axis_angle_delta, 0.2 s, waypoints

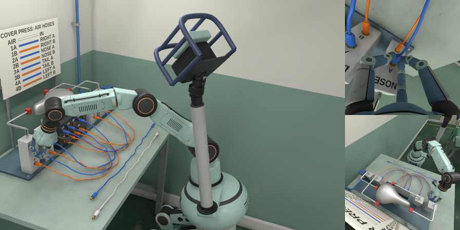R 601 349 111, 35 1 -94, -4 100 -1, 7, tips 0 -24 146, 2 1 145, -8 1 147. Base. Camera -205 1296 919, 23 -87 -44, -95 -30 10

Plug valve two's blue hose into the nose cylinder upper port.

position: 1.2 0.0 -0.2; rotation: 0.06 -0.71 0.70 0.7; gripper: 2.3; thumb: 0.0 2.3 -1.1; index: -2.7 -1.5 -2.5; middle: 3.3 -1.5 -2.8
base: 0.0 0.0 0.0
